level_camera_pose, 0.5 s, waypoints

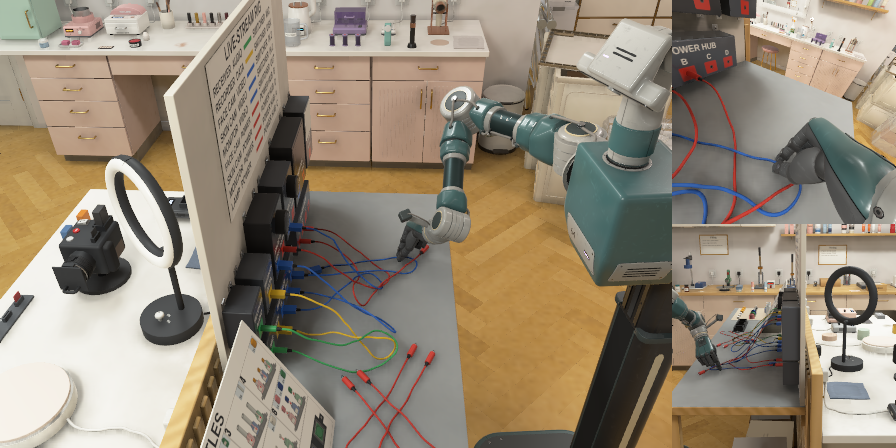R 138 957 1196, -41 91 2, -3 -3 100, 0, tips 17 38 126, 18 52 126, 6 45 63, -10 41 56, -21 41 51. Base. Camera 972, -2 58 81, 100 3 0
R535739549459591502497497600000t500500500i500500500m500500500r500500500l500500500 B500500500

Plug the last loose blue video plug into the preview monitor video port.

R541740550459591502497497600000t501523492i502481492r500501499l500501500
